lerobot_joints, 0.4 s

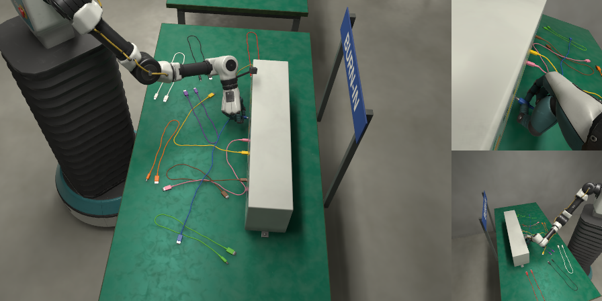R joints 22 21 53 -21 -86 140, 411 -554 37, 26 -27 -93, -75 -66 -2, 1, tips 21 33 107, 19 54 108, 6 46 61, -10 44 54, -22 42 50. Torso joints 439. Base. Camera -355 -1308 1344, 39 43 -82, 77 -64 3
{"j1.pos": 21.8, "j2.pos": 20.8, "j3.pos": 52.6, "j4.pos": -21.1, "j5.pos": -85.7, "j6.pos": 140.0, "grip.pos": 1, "thumb_x.pos": 20.5, "thumb_y.pos": 33.3, "thumb_z.pos": 107.1, "index_x.pos": 18.8, "index_y.pos": 53.6, "index_z.pos": 108.0, "middle_x.pos": 6.4, "middle_y.pos": 45.6, "middle_z.pos": 61.3, "ring_x.pos": -10.0, "ring_y.pos": 44.0, "ring_z.pos": 54.5, "little_x.pos": -22.3, "little_y.pos": 42.3, "little_z.pos": 49.7, "t1.pos": 438.9, "forward.pos": 0.0, "left.pos": 0.0, "turn_left.pos": 0.0}

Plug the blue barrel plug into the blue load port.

{"j1.pos": 22.3, "j2.pos": 20.8, "j3.pos": 52.0, "j4.pos": -21.2, "j5.pos": -85.3, "j6.pos": 139.9, "grip.pos": 0, "thumb_x.pos": 21.3, "thumb_y.pos": 54.9, "thumb_z.pos": 93.0, "index_x.pos": 24.3, "index_y.pos": 31.1, "index_z.pos": 88.6, "middle_x.pos": 6.4, "middle_y.pos": 45.7, "middle_z.pos": 61.5, "ring_x.pos": -10.1, "ring_y.pos": 44.1, "ring_z.pos": 54.8, "little_x.pos": -22.3, "little_y.pos": 42.3, "little_z.pos": 50.7, "t1.pos": 438.9, "forward.pos": 0.0, "left.pos": 0.0, "turn_left.pos": 0.0}
